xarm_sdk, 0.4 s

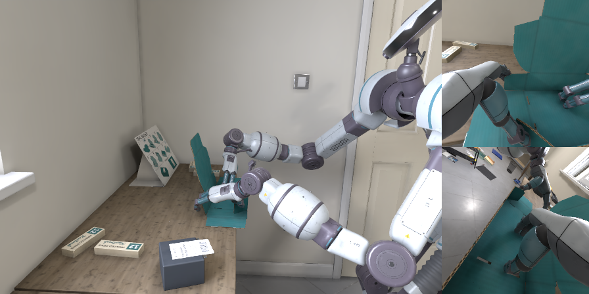R 712 -315 803, 14 -1 -99, 17 99 2, 90, tips 21 3 153, 30 113 155, 6 113 154. L 756 -95 819, 1 -62 -78, -100 -1 0, 119, tips 20 29 142, 30 -145 144, 6 -145 145. Base. Camera 794 1027 1333, -3 -97 -24, -100 3 1
right.set_servo_cartesian([711.9, -315.4, 803.2, 179.1, 7.8, 170.2])
right.set_gripper_position(641)
right.move_thumb(21.4, 2.9, 153.2)
right.move_index(29.7, 112.8, 154.9)
right.move_middle(5.7, 113.3, 154.3)
left.set_servo_cartesian([756.3, -94.9, 818.8, 180.0, -38.4, -89.3])
left.set_gripper_position(850)
left.move_thumb(20.3, 28.8, 142.2)
left.move_index(29.7, -145.1, 143.7)
left.move_middle(5.8, -145.4, 144.6)
base.move(0.0, 0.0, 0.0)

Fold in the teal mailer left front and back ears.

right.set_servo_cartesian([712.4, -315.7, 785.1, 177.4, 7.4, 170.1])
right.set_gripper_position(536)
right.move_thumb(25.5, 9.5, 154.1)
right.move_index(29.8, 108.8, 154.8)
right.move_middle(5.7, 113.5, 154.3)
left.set_servo_cartesian([758.7, -109.4, 816.6, 179.8, -38.7, -97.0])
left.move_thumb(22.3, 29.1, 142.2)
left.move_index(29.7, -144.7, 143.2)
left.move_middle(5.8, -145.4, 144.5)
